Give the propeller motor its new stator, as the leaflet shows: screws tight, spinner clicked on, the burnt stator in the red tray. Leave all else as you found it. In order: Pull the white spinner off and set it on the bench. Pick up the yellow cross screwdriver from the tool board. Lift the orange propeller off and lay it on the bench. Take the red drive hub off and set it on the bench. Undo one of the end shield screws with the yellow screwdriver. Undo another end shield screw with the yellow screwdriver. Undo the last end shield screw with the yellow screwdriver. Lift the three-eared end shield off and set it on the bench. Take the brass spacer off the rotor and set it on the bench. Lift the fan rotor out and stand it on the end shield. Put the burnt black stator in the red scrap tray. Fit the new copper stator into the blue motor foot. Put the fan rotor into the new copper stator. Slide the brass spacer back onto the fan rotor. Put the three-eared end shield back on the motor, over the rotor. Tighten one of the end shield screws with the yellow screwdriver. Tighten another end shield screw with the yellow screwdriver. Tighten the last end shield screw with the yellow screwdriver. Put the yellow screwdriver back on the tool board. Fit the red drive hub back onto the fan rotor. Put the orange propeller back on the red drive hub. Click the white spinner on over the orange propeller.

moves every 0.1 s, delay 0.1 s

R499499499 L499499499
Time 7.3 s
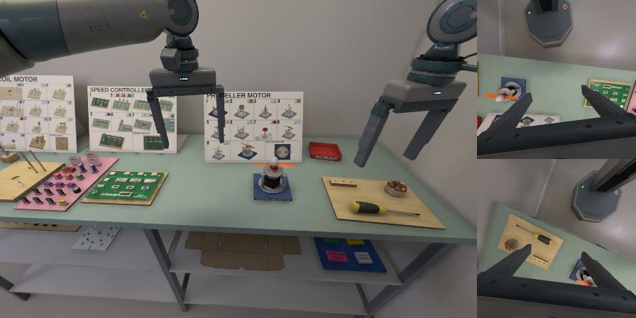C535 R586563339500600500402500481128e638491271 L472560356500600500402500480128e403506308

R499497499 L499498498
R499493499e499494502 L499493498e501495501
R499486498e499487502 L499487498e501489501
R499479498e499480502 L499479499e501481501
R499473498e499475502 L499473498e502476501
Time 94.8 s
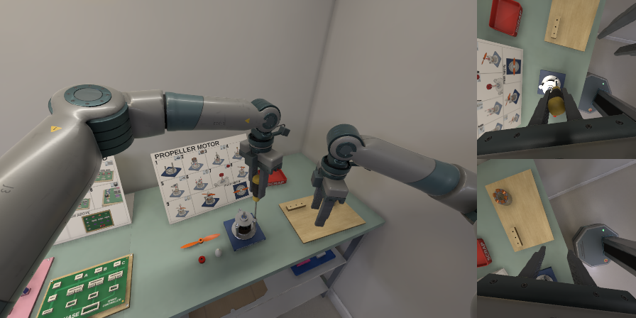C535 R563622346500600500484500401056e637575311 L516611361500600499572499430029e440531324

L498501498501420501500
L498501498500420501500
L499501498500420501500
L498501498500422501500
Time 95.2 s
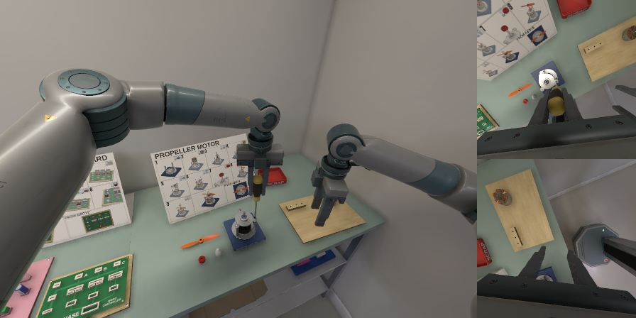C535 R563621346500600500484500401056e637575311 L516611361501600500599499510029e441525323

L499499498500440501500
L499496498
L499495498500503500500
L499495499500537500500
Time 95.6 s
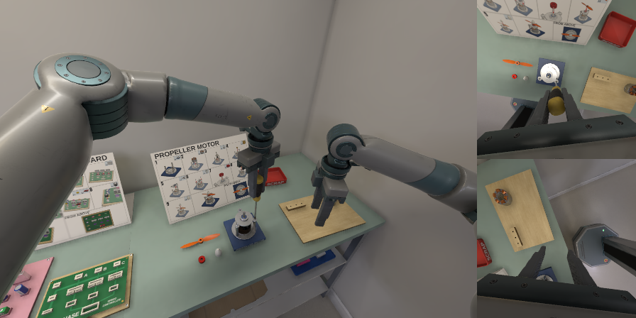C535 R563621346500600500484500401056e637575311 L516610361500600500576500565029e443520321

L499496499500561500500
L499497499501572499500
L500498499501576499500e495518506
L500499499500578499500
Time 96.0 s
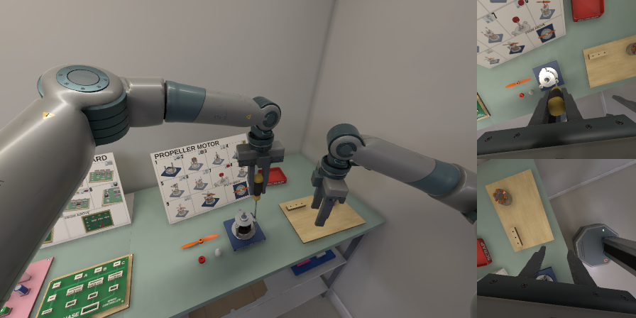C535 R563621345500600500484500401056e637575311 L516610361500600500600500507029e441524322

L500499498500579500500
L500499498500579500500
L500499498501579500500
L500499498500579499500
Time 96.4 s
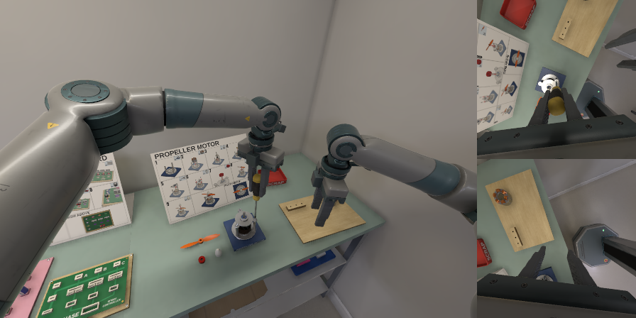C535 R563622345500600500484500401056e637575311 L516610361500600500570500428029e440529323

L500499498500578499500
L499499498500578500500e501513503
L499499498500578500500
L499499497500579500500
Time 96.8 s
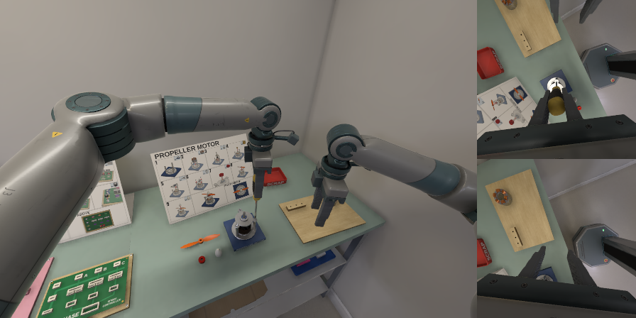C535 R563622345500600500484500401056e637575311 L516610360500600499490500401029e439534325

L500499497500579500500
L499499498500579500500
L499499498500579500500
L498499498500579500500
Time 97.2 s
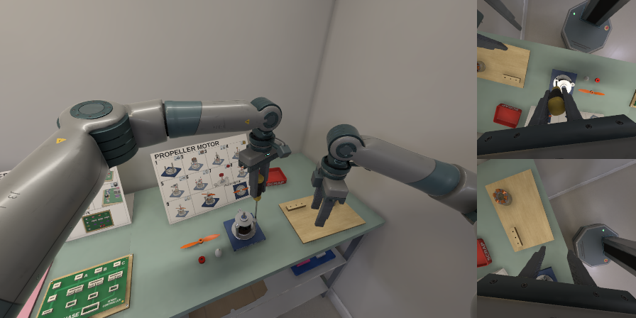C535 R563622345500600500484500401056e637575311 L516610360500600499417499444029e438537325

L498498498500578500500
L498499498500577500500
L498499498500576500500e499506500
L498499498500575499500
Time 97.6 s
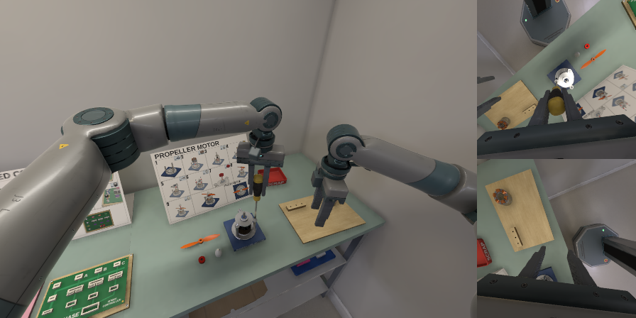C535 R563622345500600500484500401056e637575311 L516610360499600499404500527029e438541326

L498501499501560499500
L498504499501538500500
L499505499
hold
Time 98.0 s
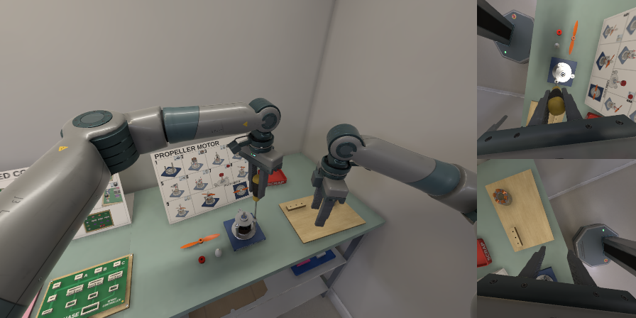C535 R563622345500600500484500401056e637575311 L515611360500600500437500577029e437542326

hold
hold
hold
L499501498499477500500
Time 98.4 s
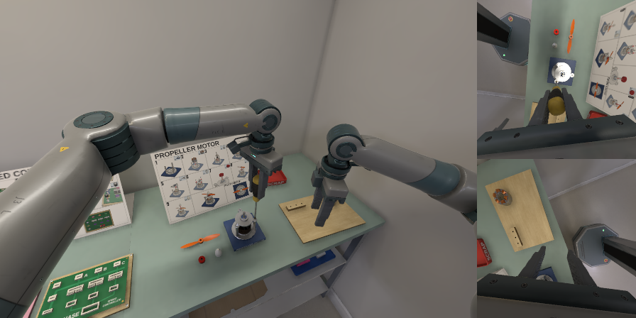C535 R563622346500600500484500401056e637575311 L516611360500600501439499579029e437543326

L500501498499454500500
L500501498500435500500
L500501498500428500500
L500501498500425500500
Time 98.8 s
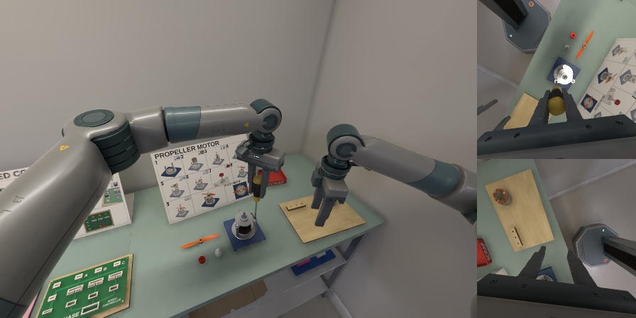C535 R563622345500600500484500401056e637575311 L516611360499600500410499543029e438542326

L500501499500424499500
L500501499500423499500e502494499
L500501499500422499500
L500501499500421500500
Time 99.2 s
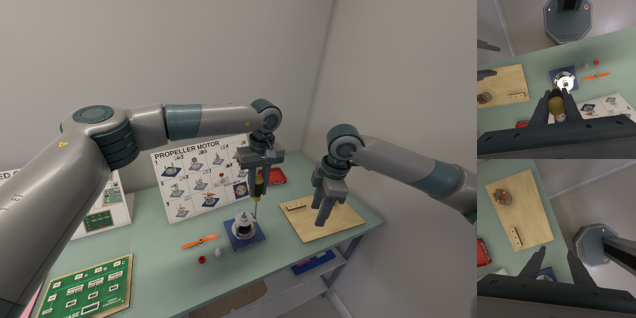C535 R563622346500600500484500401056e637575311 L516611360500600500407500462029e438540326

L500501499500420500500
L500501500500420500500
L499501500500420500500e503490498
L499501500500420500500
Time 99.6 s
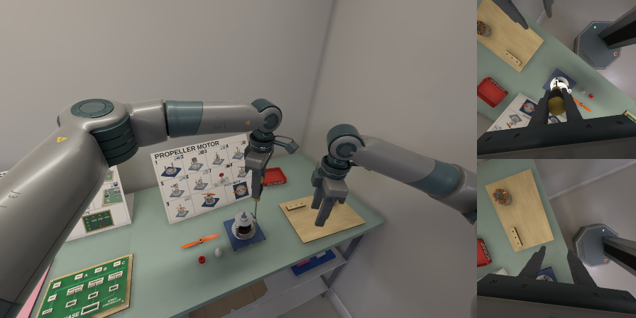C535 R563622346500600500484500401056e637575311 L516611360499600499469499405029e439537325

L499501499501420500500
L499501499501420500500
L499501499501420500500
L498501499500420500500
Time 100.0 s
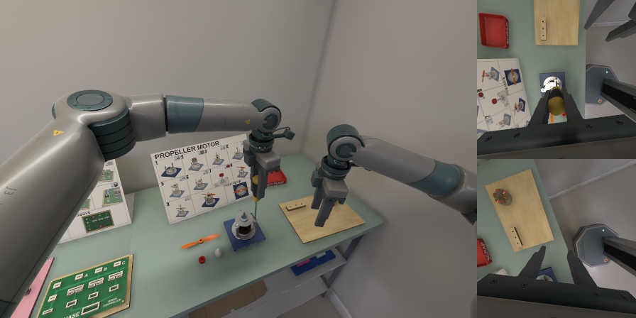C535 R563622346500600500484500401056e637576311 L516611361500600499553499415029e439533325

L498501499500420500500e505486496
L498501499500420500500
L498501498500420501500
L499501498500420501500
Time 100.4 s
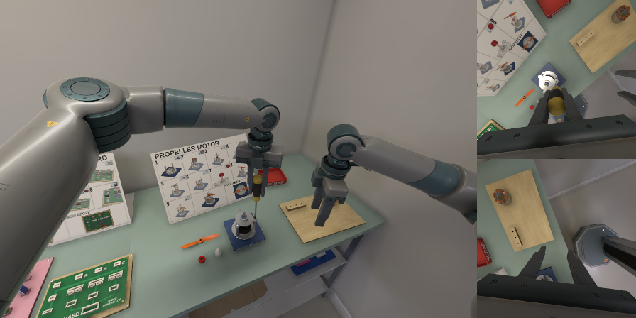C535 R563622346500600500484500401056e637575311 L516611361501600499599499486029e440528323

L499501498500421501500
L499499498500438501500
L499496498500462501500
L499495498500498500500
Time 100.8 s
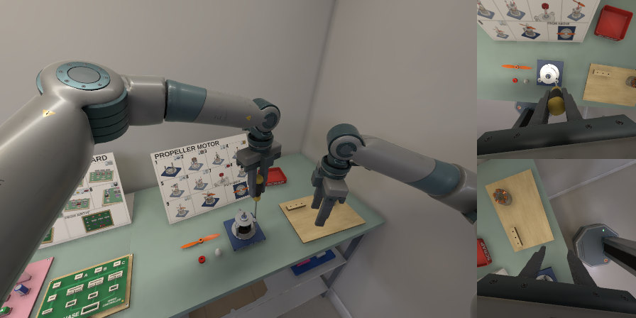C535 R563621346500600500484500401056e637575311 L516611361500600500580500560029e442522322

L499495498500531500500
L499496499501555500500
L499497499501566499500
L499498499501571499500
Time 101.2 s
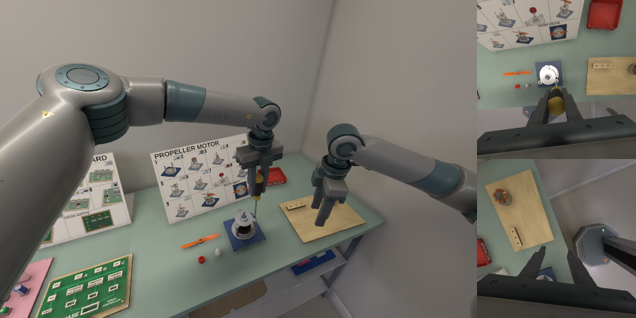C535 R563621345500600500484500401056e637575311 L516610360500600500595500533029e442523322

L500499499500572499500
L500499498500573500500e500516505
L500499499500572500500
L500499498500573500500
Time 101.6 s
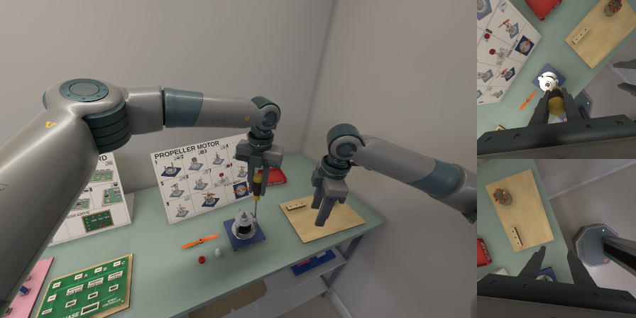C535 R563622345500600500484500401056e637575311 L516610360501600500589499455029e440529323

L500499498500573500500
L500499498500573500500
L500499498500573499500
L499499498500573499500
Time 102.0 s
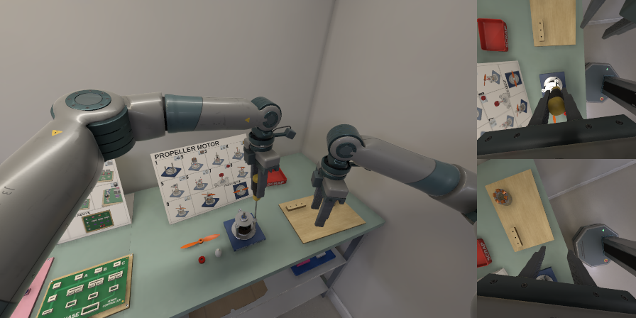C535 R563622345500600500484500401056e637575311 L516610360500600499529499404029e439533324

L499499497500573499500
L499498498501572500500
L499499497501572500500
L499501498500557500500
